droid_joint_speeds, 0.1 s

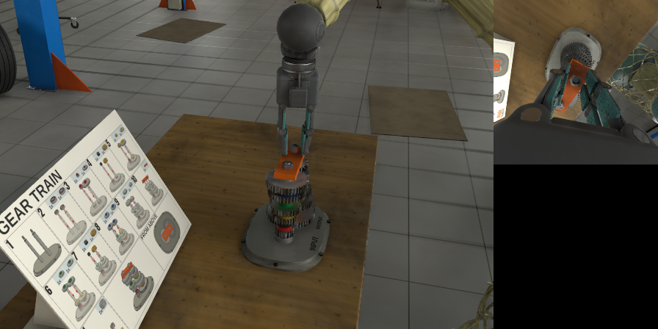R joints 133 25 57 107 -54 -70 -30, 660 -12 207, 0 1 -100, -100 -8 0, 29. Torso joints 511. Base. Camera 656 968 688, 9 -87 -48, -99 -11 1

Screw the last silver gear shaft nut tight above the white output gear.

[-0.35, 0.17, 0.40, 0.00, -0.31, -0.29, -1.87, 0.74, 0.013, 0.000, 0.000, 0.00]
